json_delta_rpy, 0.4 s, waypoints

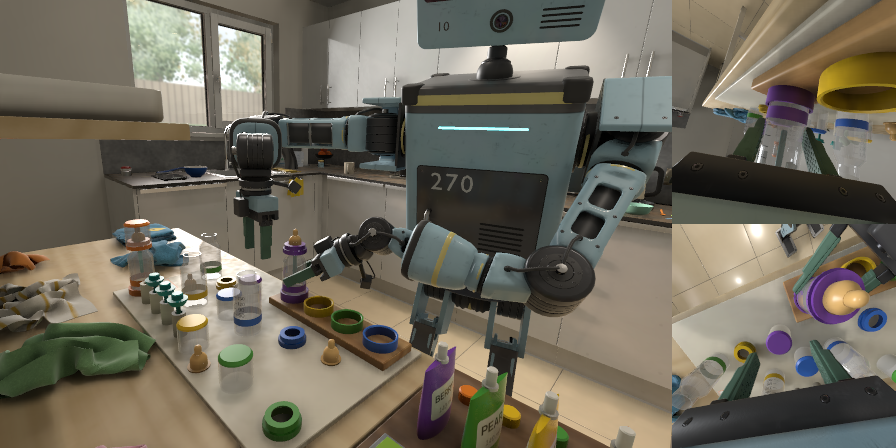R 361 -391 131, 0 -1 -100, 37 93 -1, 70. L 332 -311 75, 28 -81 -51, 95 32 1, 50. Base. Camera 907 128 380, -83 -49 -25, -51 86 3

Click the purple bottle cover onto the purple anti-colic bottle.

{"right": {"position": {"x": 6.6, "y": -16.9, "z": -42.3}, "rotation": {"roll": 0.0, "pitch": -0.3, "yaw": 0.9}}, "left": {"position": {"x": 0.2, "y": -0.1, "z": -0.1}, "rotation": {"roll": 0.0, "pitch": -0.1, "yaw": 0.1}, "grip": 0.36}, "base": {"forward": 0.1, "left": 0.0, "turn_left": 0.0}}
